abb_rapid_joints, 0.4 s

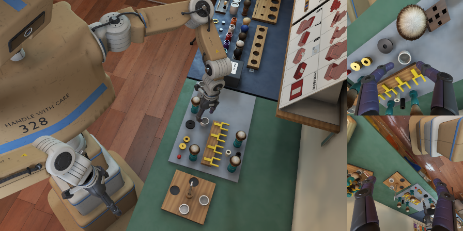R joints 115 1 -109 107 -54 11 33, 325 1 273, 6 21 -98, -97 25 0, 126, tips 0 -74 146, 0 74 147. L joints 83 80 -121 98 -52 -7 17, 250 528 73, 0 0 -100, -1 100 0, 49, tips 0 33 146, 0 -33 146. Torso joints 614. Base. Camera 661 -63 1151, -39 38 -84, 66 75 2
T_ROB_R: MoveAbsJ [115.0,0.7,-109.5,107.1,-53.5,11.1,33.5], vmax, fine, tool0;
T_ROB_R: g_MoveTo 126.1;
T_ROB_R: Set_thumb [0.0,-74.5,146.1];
T_ROB_R: Set_index [0.0,73.7,146.7];
T_ROB_L: MoveAbsJ [83.2,79.8,-121.0,98.2,-52.4,-6.7,17.1], vmax, fine, tool0;
T_ROB_L: g_MoveTo 49.3;
T_ROB_L: Set_thumb [0.0,33.0,145.5];
T_ROB_L: Set_index [0.0,-32.9,146.5];
Set_torso [614.3];
Set_base [0.0,0.0,0.0];

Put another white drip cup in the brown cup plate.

T_ROB_R: Set_thumb [0.0,-74.4,146.1];
T_ROB_R: Set_index [0.0,73.6,146.8];
T_ROB_L: MoveAbsJ [78.0,76.2,-122.1,94.2,-46.2,-6.2,17.0], vmax, fine, tool0;
T_ROB_L: g_MoveTo 49.8;
T_ROB_L: Set_thumb [0.0,33.0,145.6];
Set_base [0.2,0.1,0.0];
